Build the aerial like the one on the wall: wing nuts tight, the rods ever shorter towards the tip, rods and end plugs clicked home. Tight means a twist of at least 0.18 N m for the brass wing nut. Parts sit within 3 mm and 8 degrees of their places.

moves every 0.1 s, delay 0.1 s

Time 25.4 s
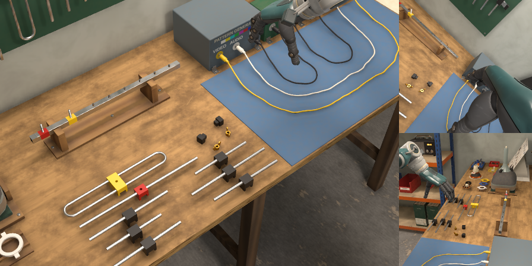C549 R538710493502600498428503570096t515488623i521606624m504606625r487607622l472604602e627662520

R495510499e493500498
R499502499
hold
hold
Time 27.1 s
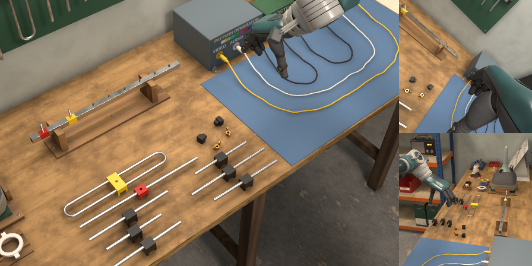C549 R535716493500600500431500573080t515488623i517605624m505560609r487564614l474576609e623661519

Rm501491479l503477456
Rm501497492
Rm500500494l500500494
Rr500500496l500501497
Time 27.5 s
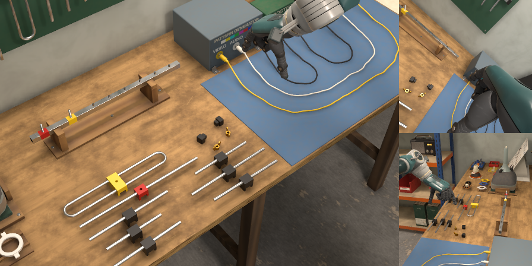C549 R535716493500600500431500573072t515488623i515605624m506543578r490540569l479539562e623661519

Rr500500498l501500498 B501500500
Rr500500498l500501498 B508501503
B519502509
R499500499 B532504515
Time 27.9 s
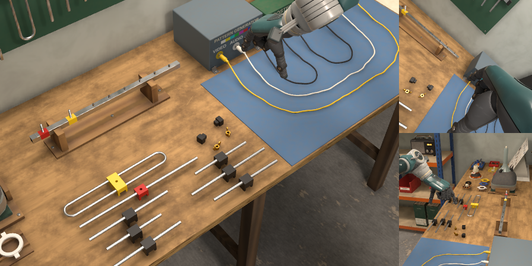C549 R534715493500600500431500572072t515488623i515605624m506544574r490540567l479539560e622661519

B542505519
B548505521
B547505521
B542505519
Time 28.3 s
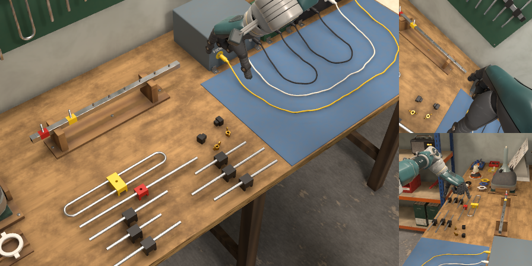C549 R512716492500600500427500569072t515488623i515605624m506544574r490540567l478539560e601661522

B532504515
B520502509
hold
hold
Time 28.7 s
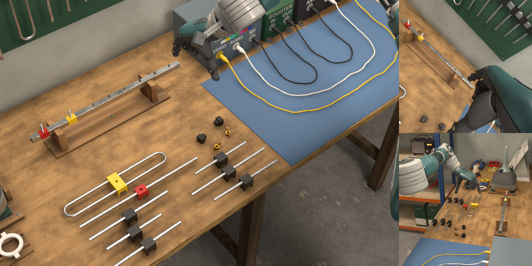C549 R496716490500600500425500566072t515488623i515605624m506544574r490540567l478539560e582661525

hold
hold
hold
hold
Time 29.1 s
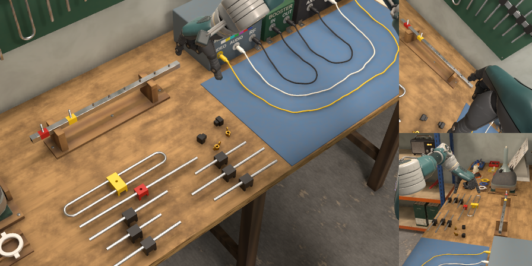C549 R498715490500600500425500566072t515488623i515605624m506544574r490540567l478539560e583661525

hold
hold
hold
hold
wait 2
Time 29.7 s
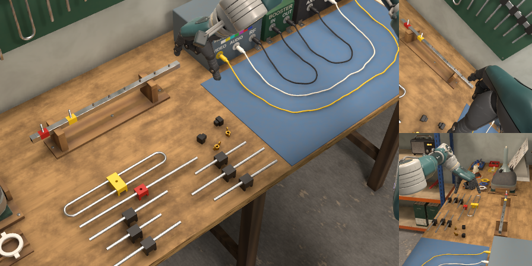C549 R497716490500600500425500566072t515488623i515605624m506544574r490540567l478539560e582661525

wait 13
R501510497t500503501i500491502
R502522495t500509502i500486502
R503538493t500511501i500484501
R504548491t500512500i500488500
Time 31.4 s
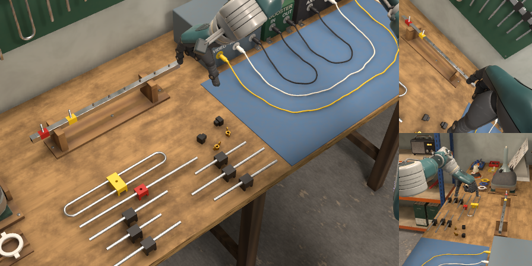C549 R498721489500600500425500566061t515493625i515594626m506544574r490540567l478539560e582663525

R505556489t500510500i500489500e491521500
R505557489t500511500i500488500e489520498
R505556490t500513500i500488500
R505551490t500511500i500488500
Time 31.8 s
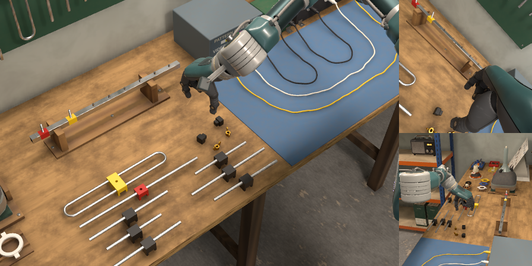C549 R499744486500600500425500566040t515507625i515579626m506544574r490540567l478539560e577671524

R504540493t500510500i500495500
R502526494t500509500i500495500
R502513497t500509500i500496500
Rt500503499i500493499r500501499l501500499
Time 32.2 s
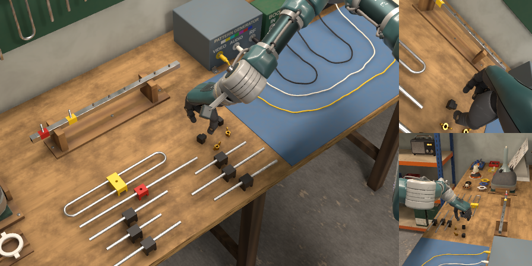C549 R500759483500600500425500566023t515520625i515571626m506544574r490540567l478539560e574680523

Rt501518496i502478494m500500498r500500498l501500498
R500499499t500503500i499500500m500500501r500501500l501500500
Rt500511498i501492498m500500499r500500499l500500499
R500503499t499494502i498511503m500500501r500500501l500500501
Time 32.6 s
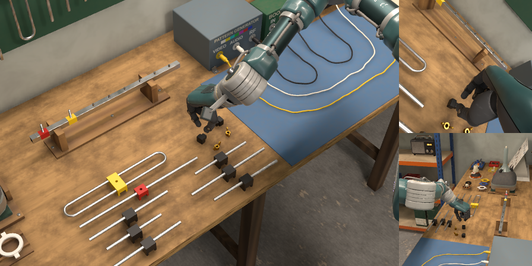C549 R501759483500600500425500566007t516530623i516560624m506544574r490540566l479539559e573680523

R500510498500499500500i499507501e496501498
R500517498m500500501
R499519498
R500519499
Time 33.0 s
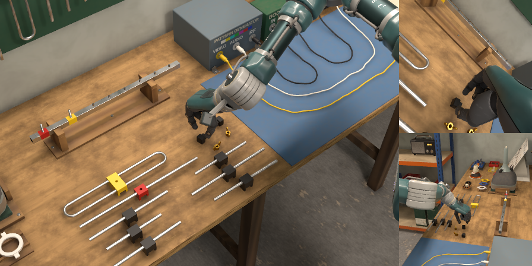C549 R500764483500600500424500565015t515526625i515567625m506544574r490540566l479539560e572681522

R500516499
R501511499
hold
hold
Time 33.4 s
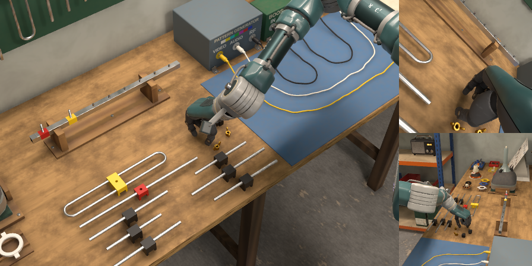C549 R500770483500600500424500565016t515525625i515568625m506544574r490540566l479539560e571685522

R500499499
hold
R500498499
R500493499
R501486499
R501479499
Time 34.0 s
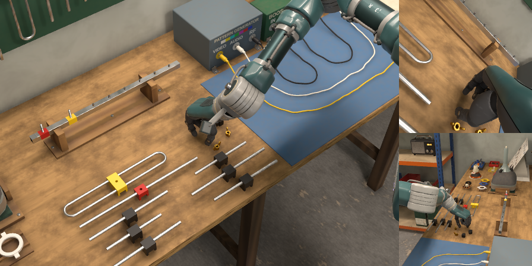C549 R500769483500600500424500565016t515525625i515568625m506544574r490540566l479539560e571685522

R501476499
R501479499e503488502
R501485498501499500500
R501492498
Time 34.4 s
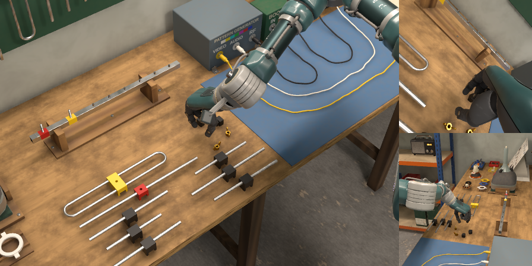C549 R500761483500600500424500565016t515525625i515568625m506544574r490540566l479539560e573681523

hold
hold
hold
R500499507500502500500t500498500i500503500
R500499516500505500500
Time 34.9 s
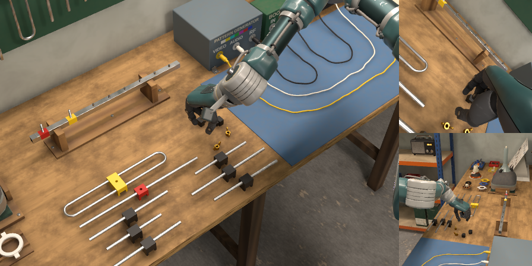C549 R500759483500600500424500565016t515525625i515568625m506544574r490540566l479539560e573679523

R500500526500507500500
R500500530500508500500
R500500527500507500500
R500499519500506500500
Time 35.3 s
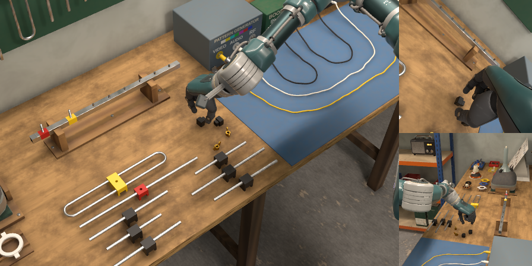C549 R500759494500600500430500572019t514524625i515570625m506544574r490540566l479539560e577680525

R500500509e503498502
Re501496501
hold
hold
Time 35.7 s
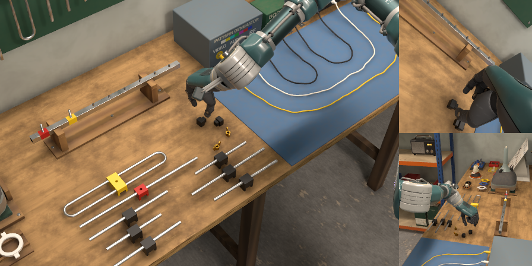C549 R500759497500600500433500574019t514524625i515570625m506544574r490540566l479539560e579679526

hold
R501506498
R501514498
R501520498
R500520499
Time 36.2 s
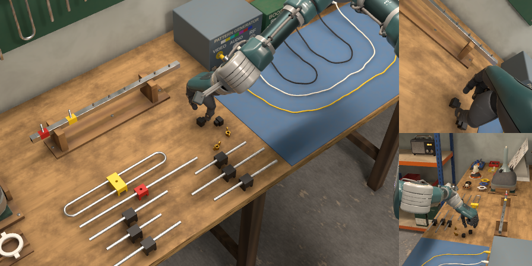C549 R500763497500600500433500574019t514524625i515570625m506544574r490540566l479539560e578681525

R500518499
R500514499
R501508498
hold
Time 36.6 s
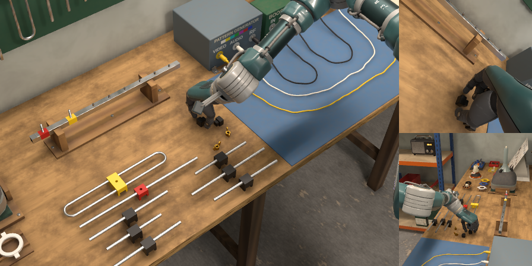C549 R500770497500600500433500574019t514524625i515570625m506544574r490540566l479539560e577685524

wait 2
Rt501504500i500498500
Rt501507500i500496500
Ri500496500
Rt500506500i500496500
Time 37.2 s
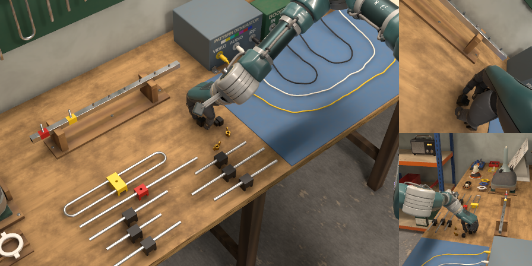C549 R500770497500600500433500574015t515527625i515569625m506544574r490540566l479539560e576685524

Rt500505500i500496500
Rt499505500i500496500
Rt500505500i500495500
Rt500502499i500498499
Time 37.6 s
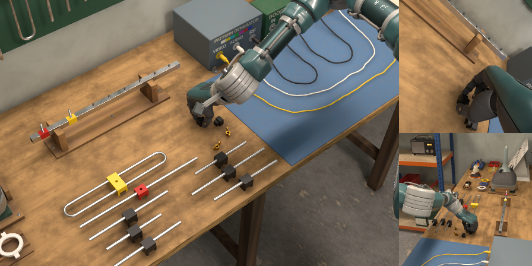C549 R500770497500600500433500574007t515533625i515565625m506544574r490540566l479539560e576685524

Rt501507497i501493498m500500498r500500498l500500499
Rt501512495i502489496m500500497r500500497l500500497
R500498499t501513496i502488497l501500497
R500491499m500500497r500500497e502493502
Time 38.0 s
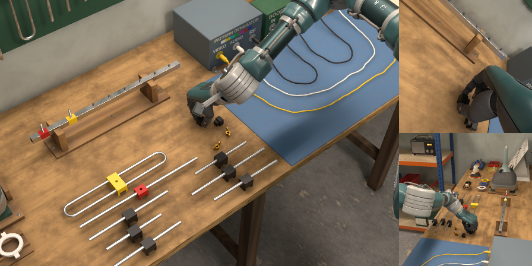C549 R500770497500600500433500574005t515534624i515564625m506544573r490540565l479539559e576685524

R500481499m500500497r500500497l501501497e504488503
R501467499m500500497e507484505
R501456499m500500497r500500497e511481505
R501450499i502488496m500500497r500500497l500500498e512479505
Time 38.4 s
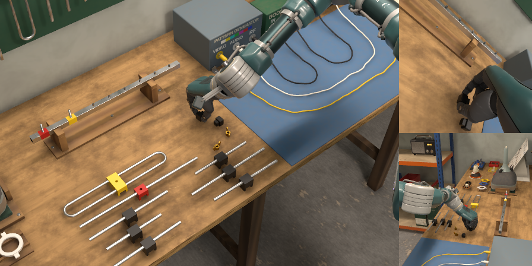C549 R500763497500600500433500574005t515535624i515564625m506544569r491540561l479540555e578681525

R501448499500500500500e510478503
R501450498m500500497r499501497l500500498e509479502
R500455498e507482501
R501466499e505488500
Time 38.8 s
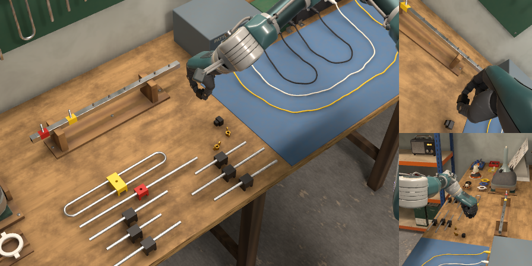C549 R500743497500600500433500574005t515535624i516563625m507544566r491540558l479540553e582672526

R500476499t502512496m500501498r500501499l500501499e506492502
R501488499e503497501
Re501498500
Rr500502499l500501499
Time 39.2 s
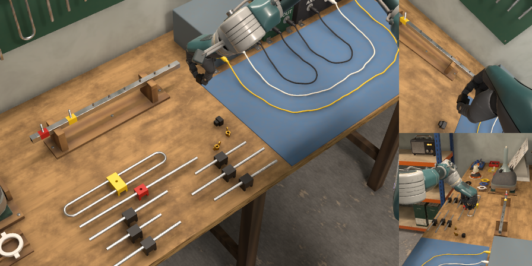C549 R500732497500600500433500574005t516535624i516563625m507545563r490541557l478541551e584668527

hold
hold
B501502500
B506509500
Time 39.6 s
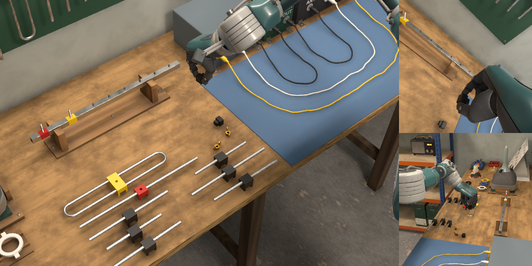C549 R500732497500600500433500574005t516535624i516563625m507545563r490543556l478542551e584668527

B513519500
B521530500
B527539500
B533547499
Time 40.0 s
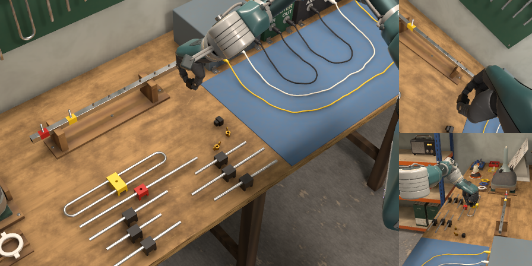C549 R492732491500600500433500574005t516535624i516563625m507545563r490543556l478542551e577668522

B537552499
B539555499
B540557499
B540557499
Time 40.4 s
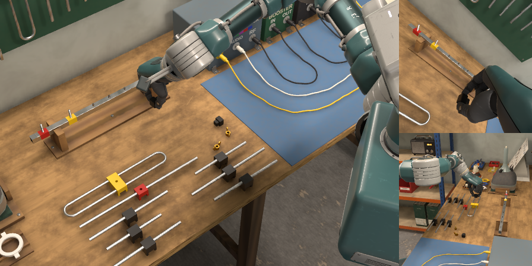C549 R471732476500600500433500574005t516535624i516563625m507545563r490543556l478542551e557668507

R501499499 B538555499
B535550499
B531544499
B526536499
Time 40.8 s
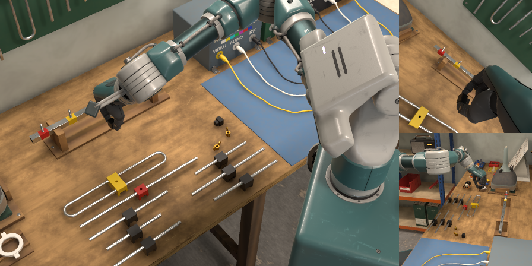C549 R450732460500600500433500575005t516535624i516563625m507545563r490543556l478542551e536668491

B519527500
B512517500
B505507500
hold
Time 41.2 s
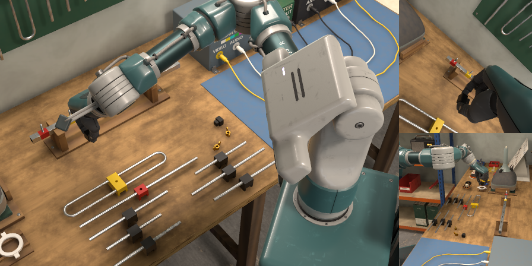C549 R440732453500600500433500575005t516535624i516563625m507545563r490543556l478542551e524668483

hold
hold
hold
hold
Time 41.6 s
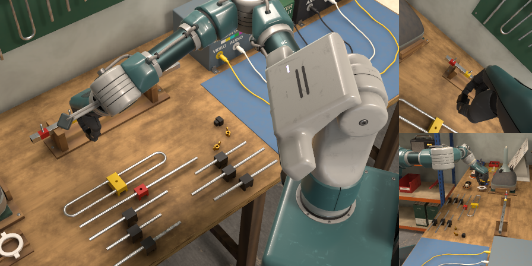C549 R441732454500600500434500575005t516535624i516563625m507545563r490543556l478542551e524668483

hold
hold
hold
R495500504
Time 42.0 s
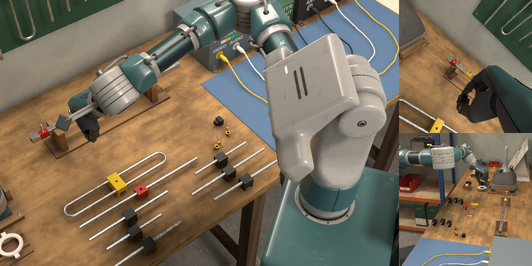C549 R440732454500600500434500575005t516535624i516563625m507545563r490543556l478542551e524668482

R487501509500501500500
R477503517500503500500
R471504522500503500500
R466505527500504501500e483503493
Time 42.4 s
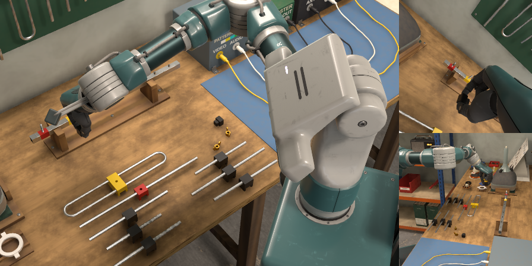C549 R434734459501600500435500576005t516535624i516563625m507545563r490543556l478542551e521669482

R465505528500504501500e480503491
R467508526501504501500e479505490
R472511522e481508491
R483514513500502500500
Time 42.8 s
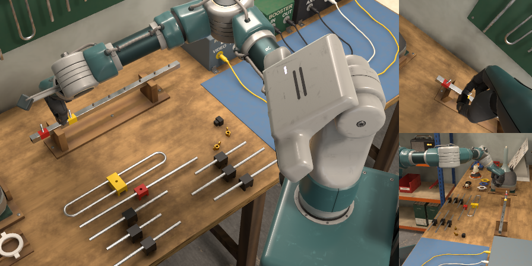C549 R420737470500600500439500580005t516535624i516563625m507545563r490543556l478542551e513670478

R493513505
R500508500t502511496
R501502499501500501500
hold
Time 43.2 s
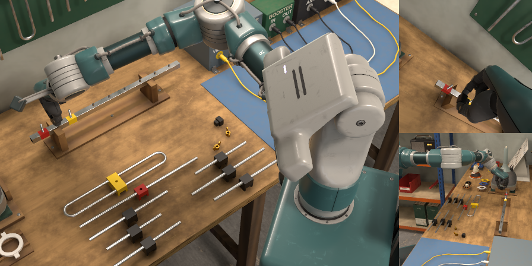C549 R417741473501600500440501580005t516534624i516563625m507545563r490543556l478542551e510673476

hold
hold
R493501496
R484503493
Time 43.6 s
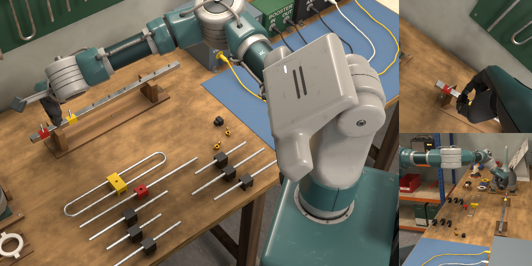C549 R417741473500600500440500580005t516534624i516563625m507545563r490543556l478542551e510673477

R475505489501499500500
R471505488
R470505487501499500500
R471507488
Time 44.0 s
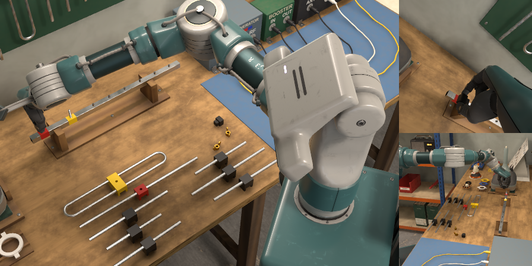C549 R406743469500600501440500580005t516534624i516563625m507545563r490543556l478542551e502675471

R475511489e476508478
R481515491
R489518495
R496520498501499500500
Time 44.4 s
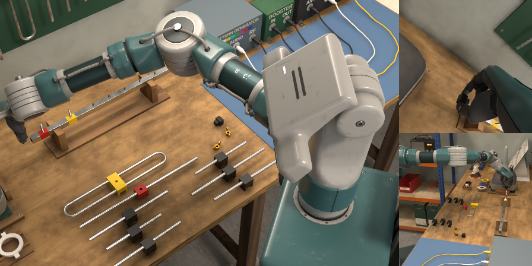C549 R396749466501600501439500579005t516534624i516563625m507545563r490543556l478542551e492678463

R502518501
R505513502
R506507503
R506502503
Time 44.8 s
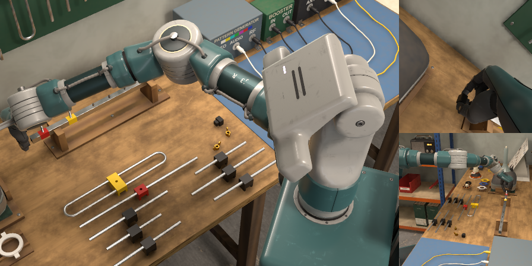C549 R397756466501600502439499579005t516534624i516563625m507545563r490543556l478542551e491682462

R506499503
R505498503
hold
R503499500
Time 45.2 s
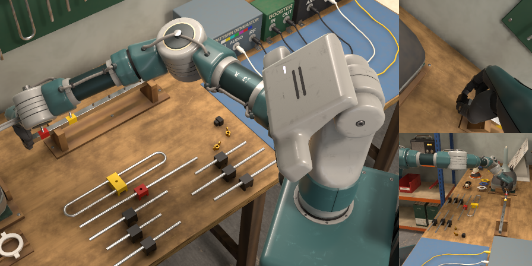C549 R399756468501600502438499579005t517534624i516563625m507545563r490543556l478542551e492682464

hold
hold
hold
R502499499
R503499500
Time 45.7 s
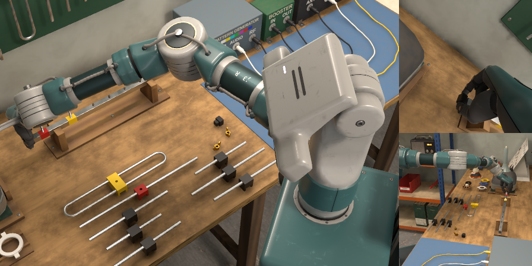C549 R399756468501600502438499579005t517534624i516563625m507545563r490543556l478542551e493682464

R503499501
hold
R502499499
hold
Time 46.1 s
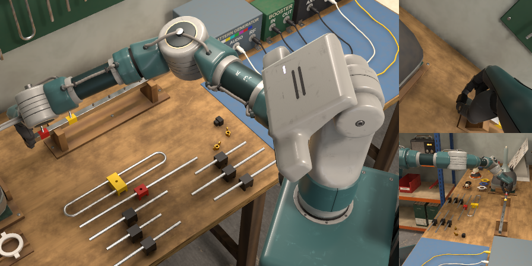C549 R399756469501600502438499579005t517534624i516563625m507545563r490543556l478542551e493682465

hold
Rt500505499i500494498
Rt500499500i500499500
Ri500501500
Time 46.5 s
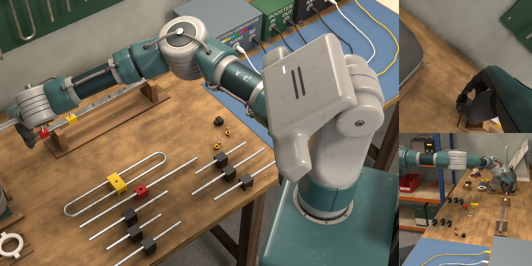C549 R399756469501600502438499579006t517534624i516564625m507545563r490543556l478542551e493682465

Rt500498500i500501500
Rt500498500i500502500
Rt500497500i500502500
Rt499493500i500505500m500499504r500500503l500499503
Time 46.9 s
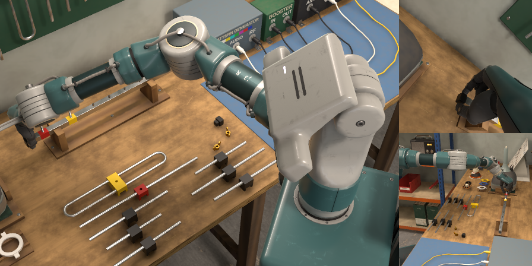C549 R400756469501600502438499579009t517532624i516566625m507545563r490543556l478542551e494682465

Rt499493500m500500506r500499504
Ri500502500m500500506r500498507l501498506
Rt499497500i499500500m500500506l500499503
R497499496m500499505r499500504
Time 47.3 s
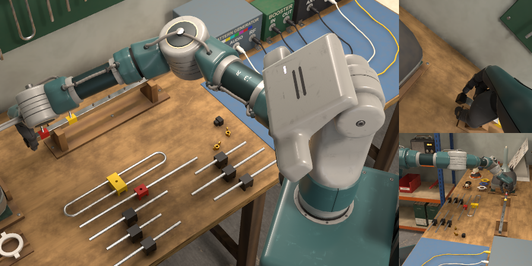C549 R400756469501600502439499579018t516525624i516570625m507545569r490541561l478540555e494682465

R492499492499500501500m500500502r500500502l500500502
R492500486m500500502r500500502
R499501482e494499494
R506501484r500500502l500500502
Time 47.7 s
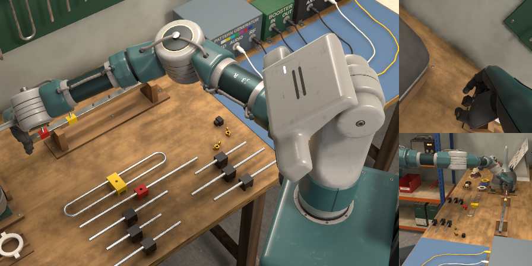C549 R397756465500600501438500579019t515524624i515570625m507544573r490541565l478540558e492683463

R511499494r500499501
R514500504499501500500m500500501
R514500509l501499501
R515500511
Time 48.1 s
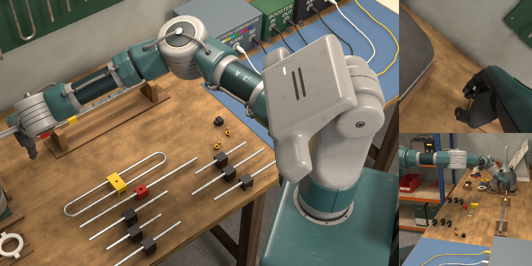C549 R400756463499600500438500579019t515524624i516571626m507544574r490540566l478540559e493682464

R517500513i498498500
R516501513i498497499
Ri497495499
Ri495494498
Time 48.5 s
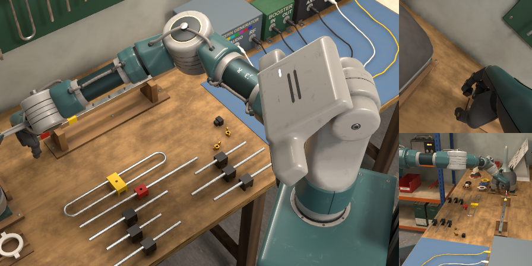C549 R402756463498600499436500577020t515524624i520574626m507544574r490540566l479539560e496681468

Ri494492498
Ri493491498
Ri493490498
R511501512i492489498
hold
Ri493487497
R511502512t500494500i492492497
R506502508t500488500i490499497
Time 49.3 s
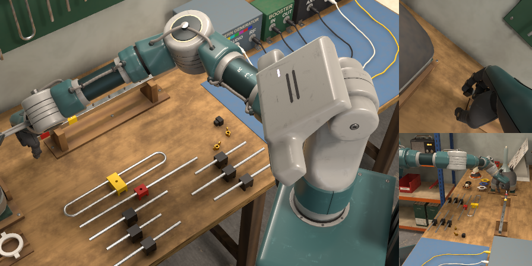C549 R402756463498600498435500576021t515524624i519574626m507544574r490540566l479539560e497681468

R501502503t500488500i490502497
R494501498i489503498
R491498495i491504498
R493488497i492506499e487495488
